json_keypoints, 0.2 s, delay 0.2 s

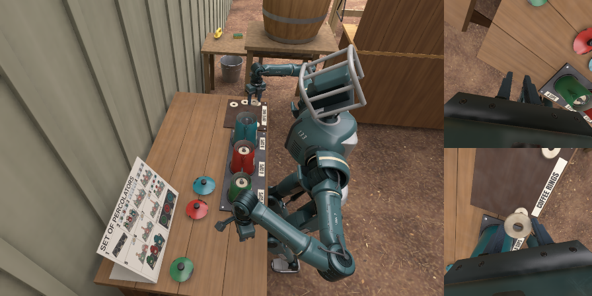R 313 -439 168, 0 -1 -100, -83 -56 1, 55. L 331 429 223, 1 0 -100, 36 -93 0, 24. Base. Camera 347 860 1103, 8 -69 -72, -99 -12 0
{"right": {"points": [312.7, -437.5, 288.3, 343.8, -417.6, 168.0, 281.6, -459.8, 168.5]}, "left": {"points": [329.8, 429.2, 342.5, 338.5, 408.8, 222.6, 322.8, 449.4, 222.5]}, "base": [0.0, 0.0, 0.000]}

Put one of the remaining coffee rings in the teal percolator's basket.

{"right": {"points": [328.9, -351.9, 330.8, 357.7, -332.8, 210.6, 299.6, -372.3, 210.9]}, "left": {"points": [329.7, 429.3, 342.6, 338.5, 408.6, 222.7, 322.6, 449.7, 222.5]}, "base": [0.0, -0.1, 0.000]}
